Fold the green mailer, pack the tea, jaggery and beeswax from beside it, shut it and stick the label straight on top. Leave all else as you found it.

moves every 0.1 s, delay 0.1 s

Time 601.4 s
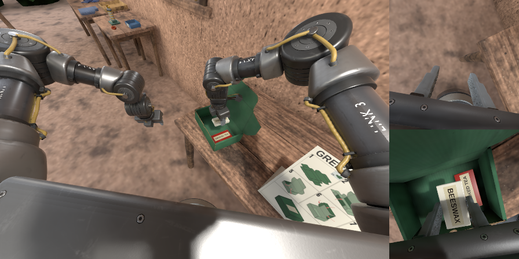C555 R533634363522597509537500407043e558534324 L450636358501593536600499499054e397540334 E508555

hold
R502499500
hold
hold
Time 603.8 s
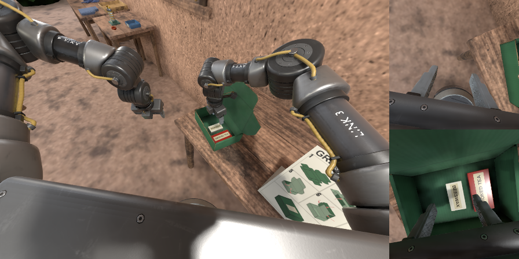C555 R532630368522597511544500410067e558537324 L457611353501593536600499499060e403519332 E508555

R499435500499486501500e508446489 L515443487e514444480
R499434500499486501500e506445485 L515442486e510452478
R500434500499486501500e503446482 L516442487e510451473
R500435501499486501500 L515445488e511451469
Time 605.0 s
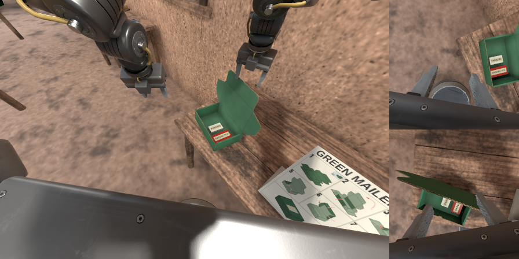C555 R560581371511598519587500450080e587498308 L466578345501593536600499499060e409489317 E508555

R563502506501486500500
R556508506501486500500e543512489
R544521504501485499500e540524496
R529536503501486499500
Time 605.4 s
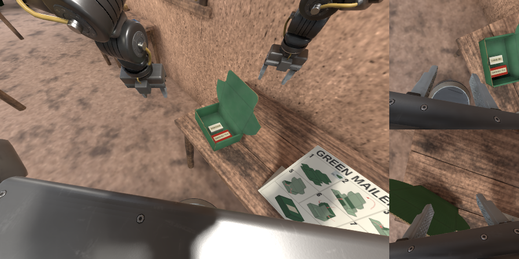C555 R582582373507597522594500466080e601500303 L466578345501593536600499499060e410489317 E508555

R515550502501486499500
R505556501501487499500e519538509
R499539500501491500500e514531507
R499516500
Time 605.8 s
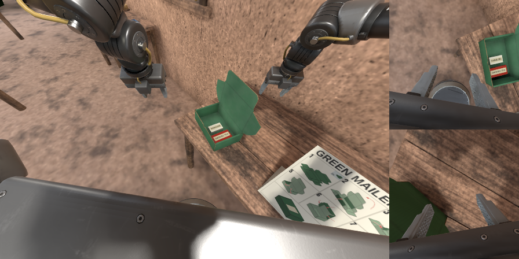C555 R587604373504597524599500485080e613516306 L466579345501593536600499499060e410489317 E508555

hold
R499498499
hold
hold
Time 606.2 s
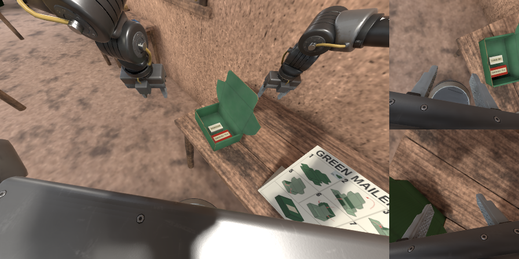C555 R587604373503597524599500486080e614517306 L466578345501593536600499499060e410489317 E508555

hold
B500500496
B501500490
B501500482
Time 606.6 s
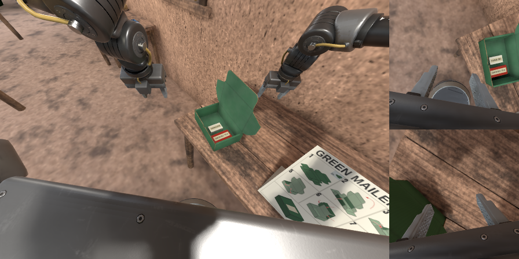C555 R587604373504597524599500486080e614517306 L466578345501593536600499499060e410489317 E508555

B502500476
R502501499 B502500469
L501500500 B503500462
L501500500 B503500454
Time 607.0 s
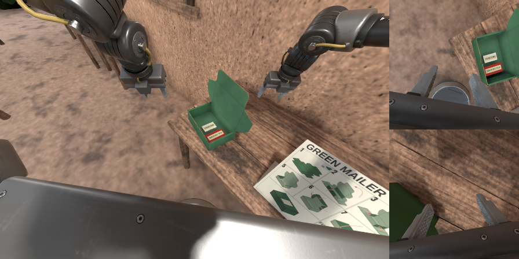C555 R587604373504597524599500486080e614517305 L466579345501593536600499499060e410489317 E508555

B503500448
R501500500 B503500442
B504500438
R501500499 B505500434
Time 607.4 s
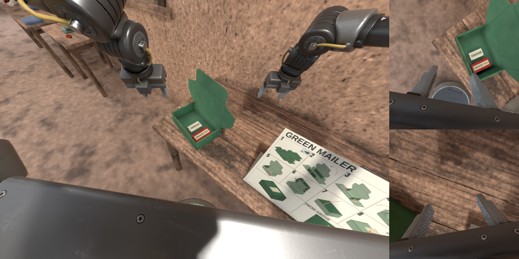C555 R587604373503597524599500486080e614517305 L466579345501593536600499499060e410489317 E508555

L501500500 B505500428
B505500424
R501499499 B505500419
L501499499 B506500416
